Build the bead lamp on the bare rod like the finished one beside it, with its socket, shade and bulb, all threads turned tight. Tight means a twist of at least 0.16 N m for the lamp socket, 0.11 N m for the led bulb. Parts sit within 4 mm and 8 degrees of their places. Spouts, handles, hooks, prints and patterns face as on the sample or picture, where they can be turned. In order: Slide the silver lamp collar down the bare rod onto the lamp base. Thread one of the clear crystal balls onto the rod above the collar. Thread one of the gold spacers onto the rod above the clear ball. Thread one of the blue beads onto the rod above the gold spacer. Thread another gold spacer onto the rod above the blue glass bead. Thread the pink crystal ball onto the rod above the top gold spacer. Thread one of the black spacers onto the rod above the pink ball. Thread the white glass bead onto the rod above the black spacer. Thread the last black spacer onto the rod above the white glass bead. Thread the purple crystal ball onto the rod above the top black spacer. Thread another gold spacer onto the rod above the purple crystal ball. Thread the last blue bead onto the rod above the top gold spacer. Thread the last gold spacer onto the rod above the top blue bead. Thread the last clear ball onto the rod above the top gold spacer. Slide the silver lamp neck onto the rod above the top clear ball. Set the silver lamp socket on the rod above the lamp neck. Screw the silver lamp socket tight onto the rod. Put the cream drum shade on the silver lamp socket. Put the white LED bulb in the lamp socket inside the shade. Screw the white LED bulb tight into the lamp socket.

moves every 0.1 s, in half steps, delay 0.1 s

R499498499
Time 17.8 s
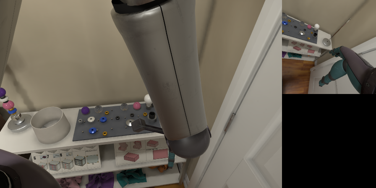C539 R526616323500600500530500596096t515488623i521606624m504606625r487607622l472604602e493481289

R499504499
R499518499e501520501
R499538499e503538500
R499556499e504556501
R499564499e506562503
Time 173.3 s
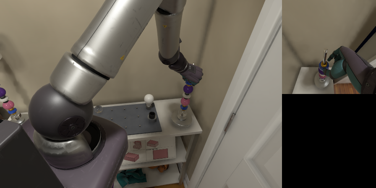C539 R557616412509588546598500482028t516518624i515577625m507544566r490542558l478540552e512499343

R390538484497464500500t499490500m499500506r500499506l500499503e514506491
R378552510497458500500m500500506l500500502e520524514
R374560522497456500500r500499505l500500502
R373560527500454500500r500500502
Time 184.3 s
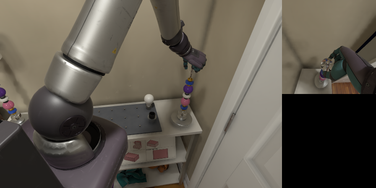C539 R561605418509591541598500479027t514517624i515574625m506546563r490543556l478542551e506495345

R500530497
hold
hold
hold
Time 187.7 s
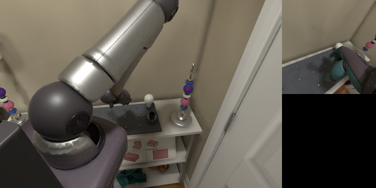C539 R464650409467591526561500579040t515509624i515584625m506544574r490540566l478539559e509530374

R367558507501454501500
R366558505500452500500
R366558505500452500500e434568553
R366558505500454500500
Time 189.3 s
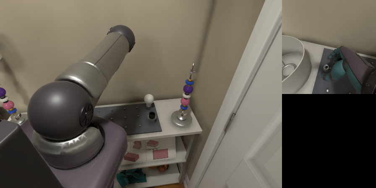C539 R413678411458591502504500600040t515509624i515584625m506544574r490540566l478539559e483559392

R500518497t500512500i500488500
R500538497
R500550497t500511500i500489500
R500546497t500502500
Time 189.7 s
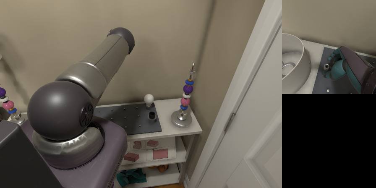C539 R413683411458591502504500600023t515520624i515573626m506544574r490540566l478539559e482563392

R501530499t500502500
Rt501500500i500497500
R503504497t501505499i501493499m500500499r500500499
Rt500502500i500500499m499500500r500500501
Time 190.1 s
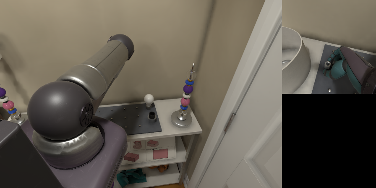C539 R413686411458591502504500600020t515521624i515570626m506544574r490540566l478539559e482566392

Ri500502500r500500501
Rm500500501
hold
Rt500505500i500496500
Ri500495500
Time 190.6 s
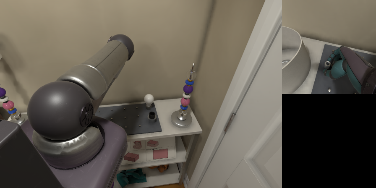C539 R413687411458591502504500600017t515524624i515569625m506544574r490540566l478539559e482567392

R501498499500498500500t500505500i500495500
Rt500505500i500495500
Rt500504500i500495500
Rt500504500i500495500
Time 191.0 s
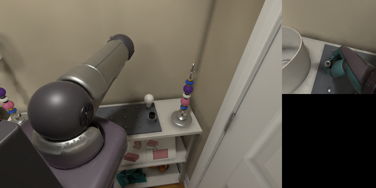C539 R413687411458591501503500600009t515530625i515564626m506544574r490540566l478539559e482566392

Rt500503499i500496499r500500499
Rt500509497i501491497m500500497r500500498l501501498
R500496497t501514495i502487495r500500497
R500474497i502487495m500500497r500500497l501501497
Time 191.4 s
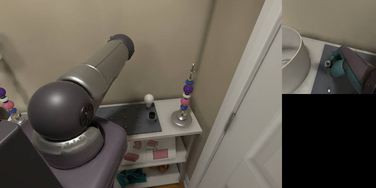C539 R413687411458591501503500600007t515530624i515562625m506544573r490540565l479539558e482566392

R503448497501502501500t502515496i502486496m500500497r500500497
R516412498501508501500m500500497r500500497l500500498
R535390498500514500500m500500497r500500497l500500498e532400487
R562384499500524500500
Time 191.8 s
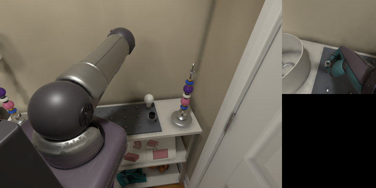C539 R414678411458591502505500600007t515531624i515562626m506544569r490540561l479540555e483561392

R589390498500534500500m500500497r500501497l500501498
R609402498500542500500
R619408499500546500500m500500497r500501498l500501498
R623412500500546500500
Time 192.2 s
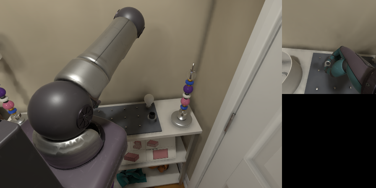C539 R428661412459591510523500597007t515531624i515562626m507544566r490541558l479541553e491544388

R623414500500546500500t502514496m500500497r499501498l500501498
R624414499500546500500
R624414499500546500500
R624414499500548500500m500501499r500502499e536402420
